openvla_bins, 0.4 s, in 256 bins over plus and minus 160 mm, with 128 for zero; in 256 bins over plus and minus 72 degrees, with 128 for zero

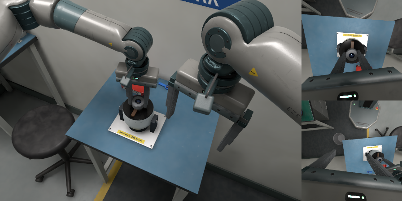R 104 64 483, -4 60 80, -80 -50 34, 128. L -46 5 756, -4 60 80, -98 -18 9, 45. Base. Camera 766, 4 -60 -80

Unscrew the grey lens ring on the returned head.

128 128 128 128 128 128 255 128 128 128 131 77 61 70 128 128 128
